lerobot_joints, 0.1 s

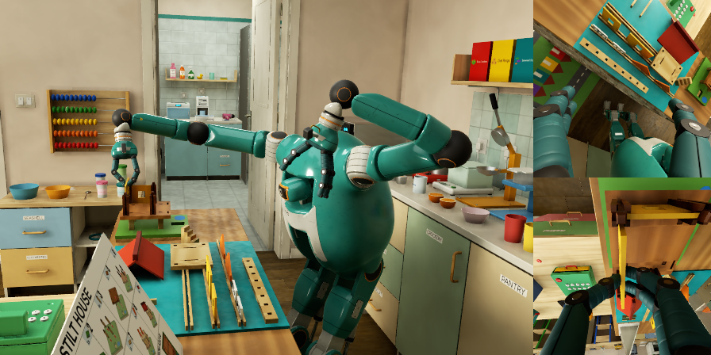R joints 96 69 -58 49 -74 98 25, 607 -391 183, 7 34 -94, -94 33 5, 0, tips 0 -8 145, 12 9 146, -12 8 146. L joints 131 113 -76 122 -58 89 -35, 366 318 316, 30 -23 -92, 16 -94 29, 126, tips 0 75 145, 12 -73 147, -12 -73 147. Torso joints 443. Base. Camera 1113 1270 578, -54 -81 -21, -84 55 3
{"right_j1.pos": 96.2, "right_j2.pos": 69.0, "right_j3.pos": -58.2, "right_j4.pos": 49.2, "right_j5.pos": -73.8, "right_j6.pos": 97.6, "right_j7.pos": 25.2, "right_grip.pos": 0, "right_thumb_x.pos": 0.0, "right_thumb_y.pos": -7.6, "right_thumb_z.pos": 145.3, "right_index_x.pos": 11.5, "right_index_y.pos": 8.8, "right_index_z.pos": 146.0, "right_middle_x.pos": -11.5, "right_middle_y.pos": 8.0, "right_middle_z.pos": 146.3, "left_j1.pos": 130.5, "left_j2.pos": 113.1, "left_j3.pos": -76.3, "left_j4.pos": 122.4, "left_j5.pos": -58.3, "left_j6.pos": 89.1, "left_j7.pos": -34.8, "left_grip.pos": 100, "left_thumb_x.pos": 0.0, "left_thumb_y.pos": 75.0, "left_thumb_z.pos": 145.0, "left_index_x.pos": 11.5, "left_index_y.pos": -72.8, "left_index_z.pos": 146.9, "left_middle_x.pos": -11.5, "left_middle_y.pos": -73.3, "left_middle_z.pos": 146.7, "t1.pos": 443.2, "forward.pos": 0.0, "left.pos": 0.0, "turn_left.pos": 0.0}

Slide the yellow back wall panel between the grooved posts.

{"right_j1.pos": 93.6, "right_j2.pos": 69.3, "right_j3.pos": -58.1, "right_j4.pos": 50.9, "right_j5.pos": -73.5, "right_j6.pos": 95.1, "right_j7.pos": 25.2, "right_grip.pos": 0, "right_thumb_x.pos": 0.0, "right_thumb_y.pos": 12.6, "right_thumb_z.pos": 135.1, "right_index_x.pos": 11.5, "right_index_y.pos": -7.7, "right_index_z.pos": 137.4, "right_middle_x.pos": -11.5, "right_middle_y.pos": -13.8, "right_middle_z.pos": 134.5, "left_j1.pos": 130.5, "left_j2.pos": 113.1, "left_j3.pos": -76.3, "left_j4.pos": 122.4, "left_j5.pos": -58.3, "left_j6.pos": 89.1, "left_j7.pos": -34.8, "left_grip.pos": 100, "left_thumb_x.pos": 0.0, "left_thumb_y.pos": 74.9, "left_thumb_z.pos": 145.1, "left_index_x.pos": 11.5, "left_index_y.pos": -73.8, "left_index_z.pos": 146.9, "left_middle_x.pos": -11.5, "left_middle_y.pos": -74.2, "left_middle_z.pos": 146.8, "t1.pos": 443.2, "forward.pos": 0.0, "left.pos": 0.1, "turn_left.pos": 0.0}
